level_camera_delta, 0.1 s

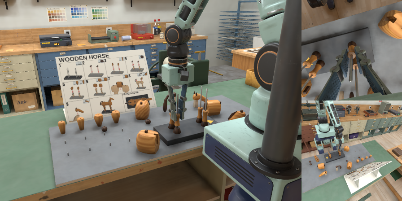R 90 374 814, 2 100 1, -91 2 -41, 18. Base. Camera 479, -1 37 93, 100 2 0

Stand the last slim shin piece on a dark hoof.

R500509500500500500491 B500500500
